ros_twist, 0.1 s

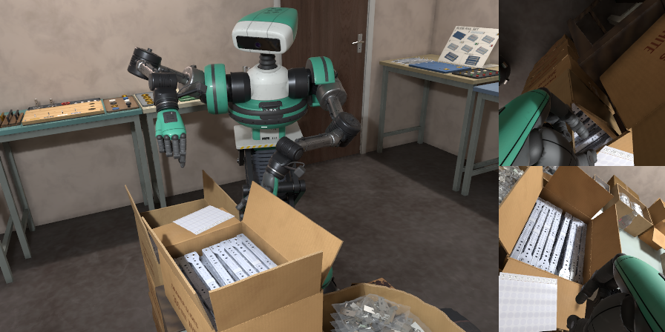R 620 -303 1066, 1 1 -100, 98 18 1, 7, tips 15 31 125, 15 62 125, 6 44 74, -10 40 66, -22 39 59. L 630 -149 901, 29 -92 -27, 8 -26 96, 7, tips 15 -31 124, 15 -62 125, 6 -44 75, -10 -40 66, -21 -39 59. Base. Camera 1649 -176 1483, -92 5 -40, 8 100 -5

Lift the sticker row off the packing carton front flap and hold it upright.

right_twist: {linear: {x: 0.000, y: 0.000, z: 0.000}, angular: {x: 0.00, y: 0.00, z: 0.00}}
right_gripper: {position: 0.007}
right_thumb: {thumb_x: 0.000, thumb_y: 0.000, thumb_z: 0.000}
right_index: {index_x: 0.000, index_y: 0.000, index_z: 0.000}
right_middle: {middle_x: 0.000, middle_y: 0.000, middle_z: 0.000}
right_ring: {ring_x: 0.000, ring_y: 0.000, ring_z: 0.000}
right_little: {little_x: 0.000, little_y: 0.000, little_z: 0.000}
left_twist: {linear: {x: 0.052, y: -0.091, z: -0.014}, angular: {x: 0.00, y: 0.00, z: 0.00}}
left_gripper: {position: 0.007}
left_thumb: {thumb_x: 0.000, thumb_y: 0.000, thumb_z: 0.000}
left_index: {index_x: 0.000, index_y: 0.000, index_z: 0.000}
left_middle: {middle_x: 0.000, middle_y: 0.000, middle_z: 0.000}
left_ring: {ring_x: 0.000, ring_y: 0.000, ring_z: 0.000}
left_little: {little_x: 0.000, little_y: 0.000, little_z: 0.000}
cmd_vel: {linear: {x: 0.000, y: 0.000}, angular: {z: 0.00}}
